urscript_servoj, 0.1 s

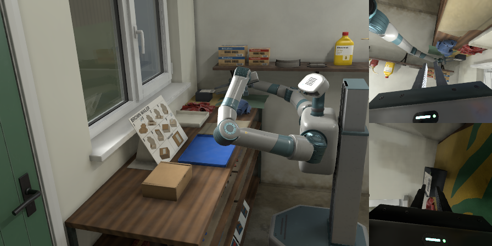R joints 94 77 -83 65 111 -29 -116, 764 -755 79, 96 0 -28, -28 0 -96, 32. L joints 105 25 -50 111 113 -64 30, 420 -97 298, -1 -89 -46, 95 14 -29, 22. Torso joints 368. Base. Camera 139 1894 821, 30 -89 -34, -95 -30 -6
servoj([1.6450, 1.3490, -1.4520, 1.1396, 1.9401, -0.5022, -2.0183]) # right
rq_move(191) # right
servoj([1.8337, 0.4343, -0.8660, 1.9320, 1.9788, -1.1098, 0.5157]) # left
rq_move(211) # left
set_torso([0.368])
set_base([0.000, 0.000, 0.0000])

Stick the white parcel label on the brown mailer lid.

servoj([1.6312, 1.3007, -1.4349, 1.0706, 1.9660, -0.5095, -2.0598]) # right
set_base([0.000, 0.000, 0.0005])
